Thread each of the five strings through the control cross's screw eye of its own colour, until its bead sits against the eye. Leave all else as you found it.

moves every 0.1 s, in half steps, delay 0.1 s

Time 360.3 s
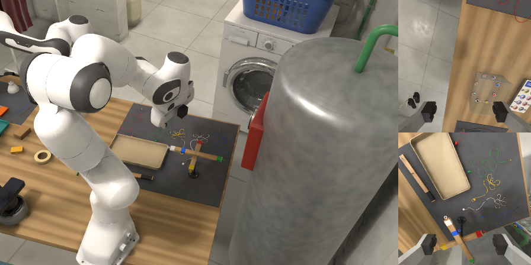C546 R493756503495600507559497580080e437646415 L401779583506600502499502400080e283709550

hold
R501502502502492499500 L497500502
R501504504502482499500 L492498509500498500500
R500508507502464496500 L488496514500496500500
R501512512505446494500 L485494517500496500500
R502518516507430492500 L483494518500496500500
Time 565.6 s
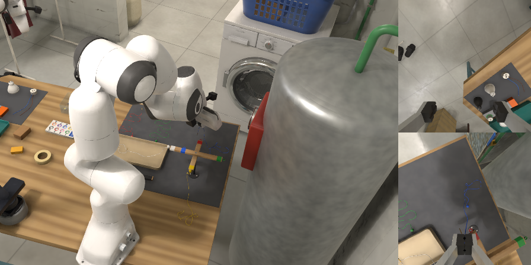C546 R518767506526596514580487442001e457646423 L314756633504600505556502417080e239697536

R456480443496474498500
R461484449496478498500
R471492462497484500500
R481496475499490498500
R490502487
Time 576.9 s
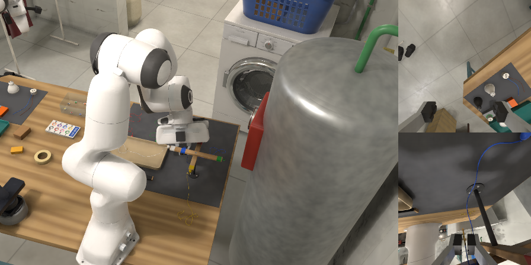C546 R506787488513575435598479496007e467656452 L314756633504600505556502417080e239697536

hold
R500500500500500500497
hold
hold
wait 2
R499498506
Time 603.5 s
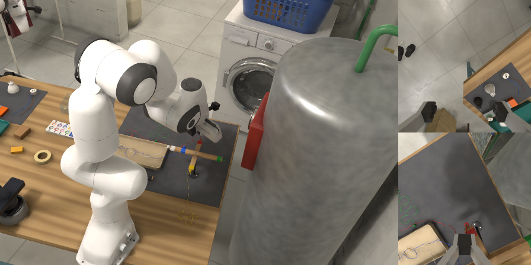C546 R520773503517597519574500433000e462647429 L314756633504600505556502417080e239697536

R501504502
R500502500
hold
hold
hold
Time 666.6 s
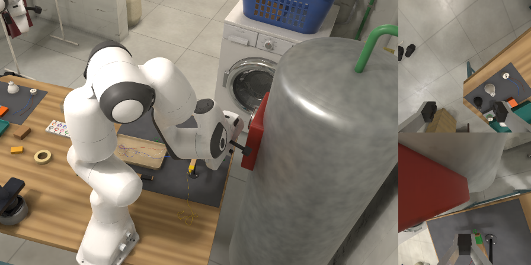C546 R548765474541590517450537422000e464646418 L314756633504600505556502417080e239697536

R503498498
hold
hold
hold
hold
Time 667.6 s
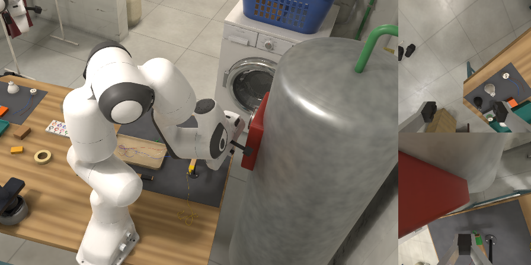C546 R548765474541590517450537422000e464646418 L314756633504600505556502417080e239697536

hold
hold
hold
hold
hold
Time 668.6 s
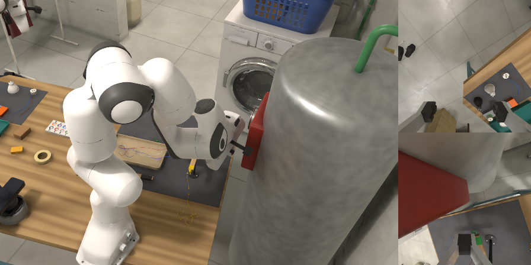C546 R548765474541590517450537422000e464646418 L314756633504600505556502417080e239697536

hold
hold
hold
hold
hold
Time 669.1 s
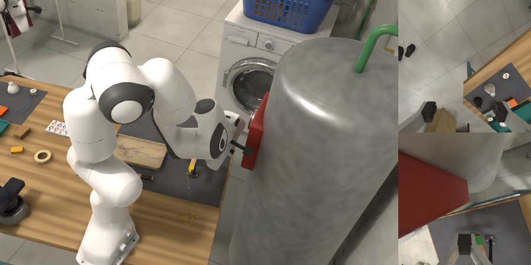C546 R548765474541590517450537422000e464646418 L314756633504600505556502417080e239697536

hold
hold
hold
hold
hold
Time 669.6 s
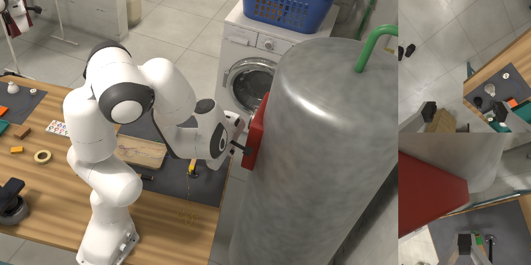C546 R548765474541590517450537422000e464646418 L314756633504600505556502417080e239697536

hold
hold
hold
hold
hold
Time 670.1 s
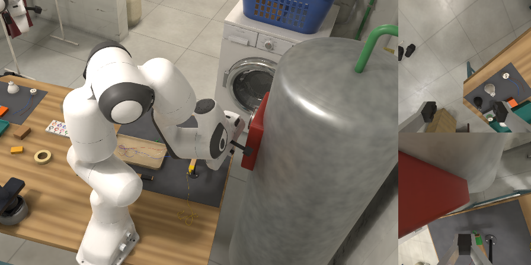C546 R548765474541590517450537422000e464646418 L314756633504600505556502417080e239697536

hold
hold
hold
hold
hold
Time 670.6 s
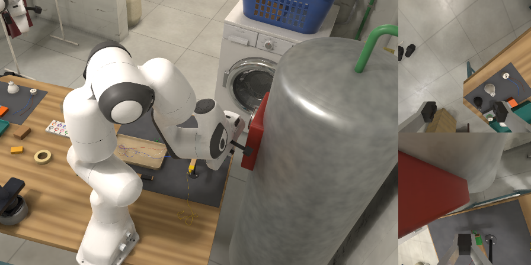C546 R548765474541590517450537422000e464646418 L314756633504600505556502417080e239697536

hold
hold
hold
hold
hold
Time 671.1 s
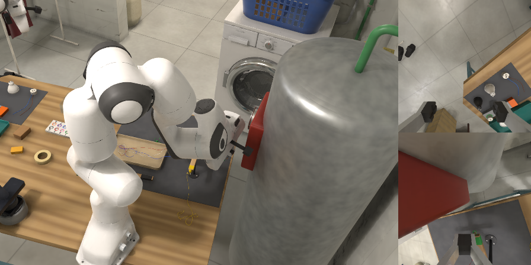C546 R548765474541590517450537422000e464646418 L314756633504600505556502417080e239697536

hold
hold
hold
hold
R500502503
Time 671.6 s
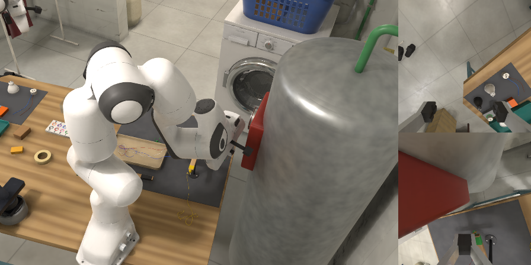C546 R548765474541590517450537422000e464646418 L314756633504600505556502417080e239697536

R498504504
R496506505
R496508508
R497510510
R498508507
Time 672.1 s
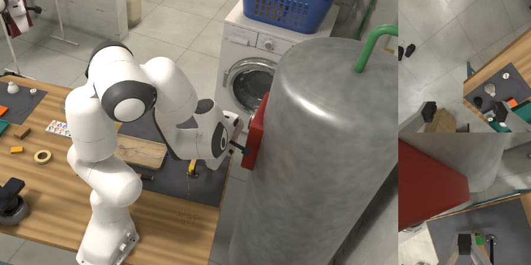C546 R547767476541590517450537422000e466647420 L314756633504600505556502417080e239697536

R498506504
R498506501
hold
hold
hold
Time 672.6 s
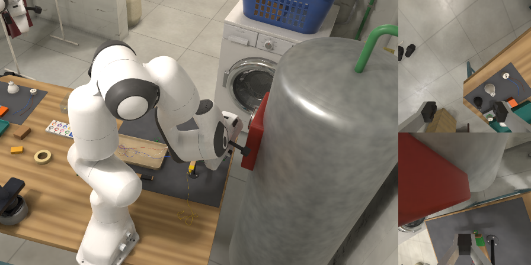C546 R547768476541590517450537422000e467647421 L314756633504600505556502417080e239697536

hold
hold
hold
hold
hold
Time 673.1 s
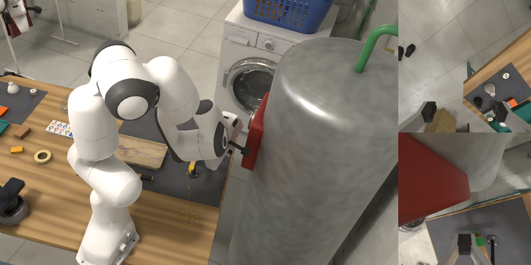C546 R547768476541590517450537422000e467647421 L314756633504600505556502417080e239697536

hold
hold
R500502503
R498504504
R496506505
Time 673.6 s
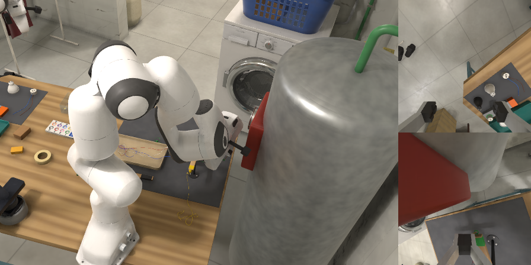C546 R547769477541590517450537422000e467647422 L314756633504600505556502417080e239697536

R496508505
R497508502
R498506501
hold
hold
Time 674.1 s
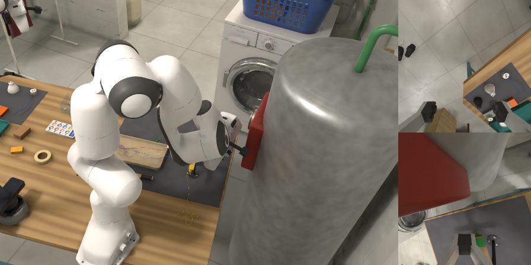C546 R546770477541590517450537422000e468648423 L314756633504600505556502417080e239697536

hold
hold
hold
hold
hold
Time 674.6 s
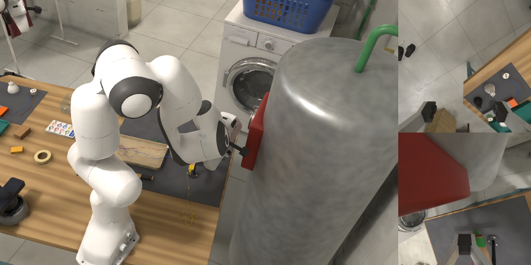C546 R546770478541590517450537422000e468648423 L314756633504600505556502417080e239697536

hold
hold
hold
hold
hold
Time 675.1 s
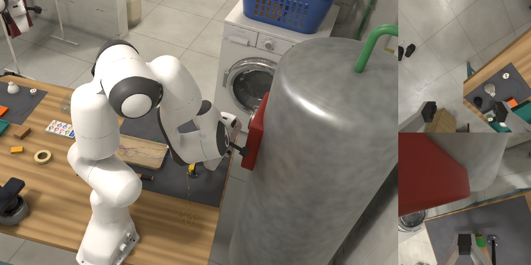C546 R546770478541590517450537422000e468648423 L314756633504600505556502417080e239697536

hold
hold
hold
hold
hold
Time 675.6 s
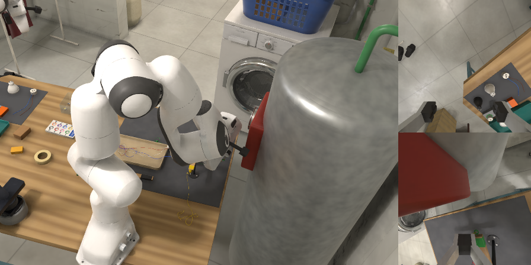C546 R546770478541590517450537422000e468648423 L314756633504600505556502417080e239697536

hold
hold
hold
hold
hold
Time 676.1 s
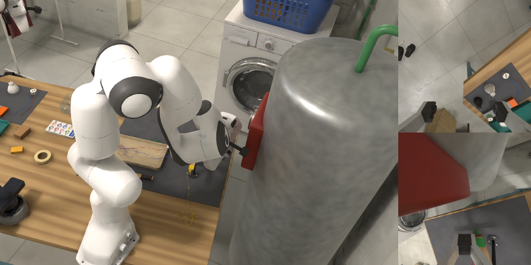C546 R546770478541590517450537422000e468648423 L314756633504600505556502417080e239697536

hold
hold
hold
hold
hold
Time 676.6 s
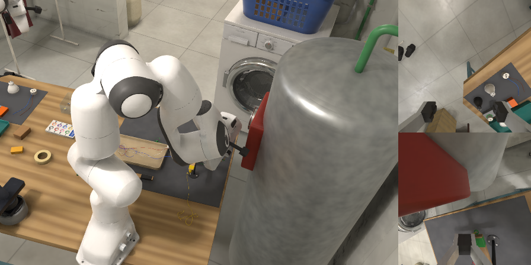C546 R546770478541590517450537422000e468648423 L314756633504600505556502417080e239697536

hold
hold
hold
hold
hold
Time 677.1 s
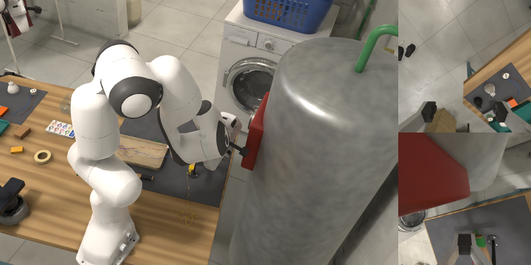C546 R546770478541590517450537422000e468648423 L314756633504600505556502417080e239697536

hold
hold
hold
hold
hold
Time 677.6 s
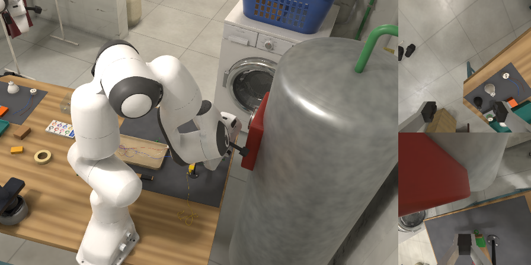C546 R546770478541590517450537422000e468648423 L314756633504600505556502417080e239697536

hold
hold
hold
hold
hold
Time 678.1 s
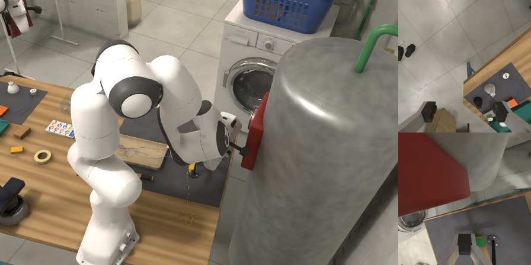C546 R546770478541590517450537422000e468648423 L314756633504600505556502417080e239697536

hold
hold
hold
hold
hold
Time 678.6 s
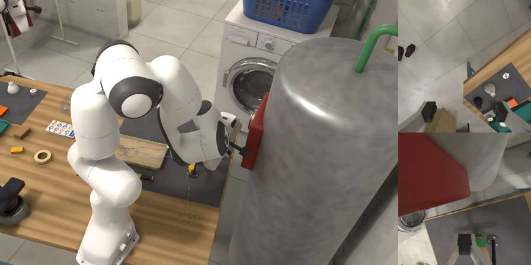C546 R546770478541590517450537422000e468648423 L314756633504600505556502417080e239697536

hold
hold
hold
hold
hold
